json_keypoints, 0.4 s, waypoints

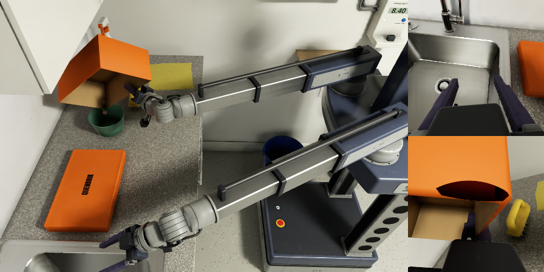R 921 -46 216, 65 -74 -18, -68 -45 -58, 2. L 888 554 119, 80 12 -59, 21 -97 8, 60. Camera 620 862 945, 1 -68 -74, -100 -2 1
{"right": {"points": [842.7, 42.2, 237.9, 928.4, -41.2, 222.7, 913.1, -51.4, 209.7]}, "left": {"points": [792.4, 539.6, 189.8, 896.8, 515.3, 122.7, 880.0, 593.5, 116.2]}}

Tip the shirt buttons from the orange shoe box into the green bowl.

{"right": {"points": [856.4, 63.5, 239.6, 934.1, -27.4, 225.4, 919.6, -35.9, 214.6]}, "left": {"points": [792.3, 539.6, 190.0, 896.8, 515.3, 123.0, 879.9, 593.5, 116.4]}}
